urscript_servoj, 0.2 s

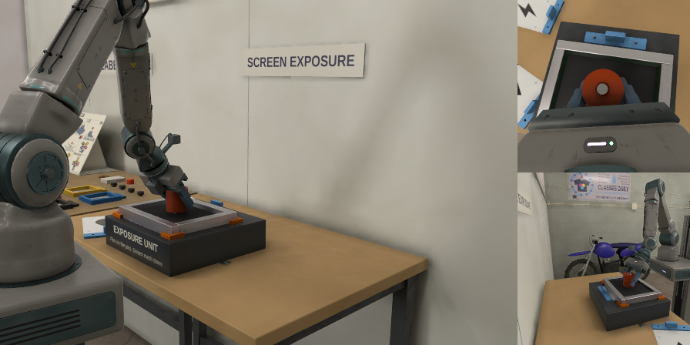R joints -25 33 18 125 53 -25 139, 499 311 127, 59 22 -78, 35 -94 0, 56. Torso joints 572. Camera -105 -836 446, 59 79 -19, 80 -60 1
servoj([-0.4423, 0.5689, 0.3079, 2.1870, 0.9245, -0.4331, 2.4301])
rq_move(126)
set_torso([0.572])

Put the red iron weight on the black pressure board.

servoj([-0.4307, 0.5856, 0.3210, 2.1943, 0.8900, -0.4544, 2.4588])
rq_move(150)
